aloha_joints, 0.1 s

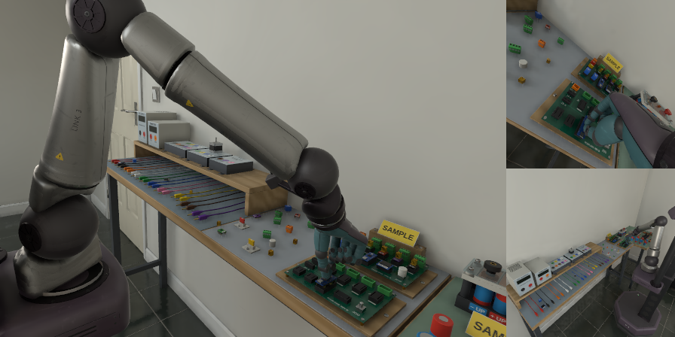R joints 62 22 17 103 32 36 -71, 439 -294 49, -5 0 -100, 100 1 -5, 0, tips 15 40 123, 17 52 125, 7 44 68, -10 41 60, -21 40 55. Torso joints 537. Base. Camera -22 -580 375, 65 72 -24, 75 -66 6
[1.077, 0.380, 0.288, 1.800, 0.560, 0.635, -1.235, 0.00, 0.015, 0.040, 0.123, 0.017, 0.052, 0.125, 0.007, 0.044, 0.068, -0.010, 0.041, 0.060, -0.021, 0.040, 0.055, 0.537, 0.000, 0.000, 0.000]

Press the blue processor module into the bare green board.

[1.085, 0.382, 0.293, 1.802, 0.563, 0.641, -1.253, 0.00, 0.015, 0.044, 0.122, 0.018, 0.049, 0.125, 0.007, 0.044, 0.068, -0.010, 0.041, 0.061, -0.021, 0.040, 0.055, 0.536, 0.000, 0.000, 0.000]
